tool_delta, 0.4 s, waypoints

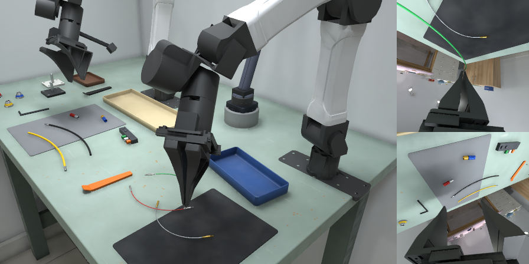R -349 317 942, -12 82 -55, 71 -32 -63, 75. L -18 345 431, -17 72 -68, 97 1 -23, 3. Camera 1241, 0 47 89, 100 0 0

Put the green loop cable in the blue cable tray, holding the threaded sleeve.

L587584414500504498497
